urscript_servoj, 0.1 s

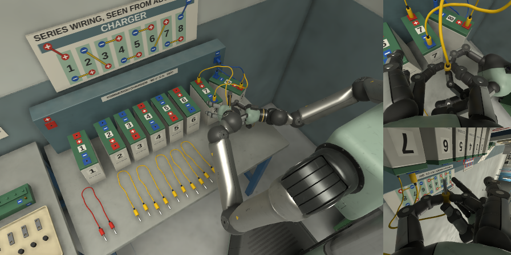R joints 46 32 -101 90 37 1 -37, 573 67 945, 63 78 -1, -78 63 -1, 9, tips 0 -15 129, 23 78 145, 0 11 130, -23 78 145. L joints 8 17 -12 116 -56 -51 138, 569 67 963, 62 -46 -64, -59 -81 0, 9, tips 0 15 145, 23 -87 140, 0 -11 146, -23 -87 141. Torso joints 813. Base. Camera 4 614 1918, 48 -31 -82, -51 -86 2
servoj([0.8012, 0.5569, -1.7654, 1.5784, 0.6413, 0.0164, -0.6502]) # right
rq_move(237) # right
set_thumb([0.000, -0.015, 0.129]) # right
set_index([0.023, 0.078, 0.145]) # right
set_middle([0.000, 0.011, 0.130]) # right
set_ring([-0.023, 0.078, 0.145]) # right
servoj([0.1481, 0.2945, -0.2163, 2.0177, -0.9833, -0.8985, 2.4114]) # left
rq_move(236) # left
set_thumb([0.000, 0.015, 0.145]) # left
set_index([0.023, -0.087, 0.140]) # left
set_middle([0.000, -0.011, 0.146]) # left
set_ring([-0.023, -0.087, 0.141]) # left
set_torso([0.813])
set_base([0.000, 0.000, 0.0000])

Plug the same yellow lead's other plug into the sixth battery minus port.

servoj([0.8005, 0.5579, -1.7656, 1.5787, 0.6423, 0.0170, -0.6504]) # right
rq_move(255) # right
set_thumb([0.000, -0.007, 0.124]) # right
set_middle([0.000, -0.003, 0.122]) # right
servoj([0.1476, 0.2948, -0.2154, 2.0191, -0.9842, -0.8992, 2.4125]) # left
rq_move(255) # left
set_thumb([0.000, -0.008, 0.133]) # left
set_index([0.023, -0.080, 0.144]) # left
set_middle([0.000, 0.020, 0.127]) # left
set_ring([-0.023, -0.081, 0.144]) # left
set_base([0.000, 0.000, 0.0002])
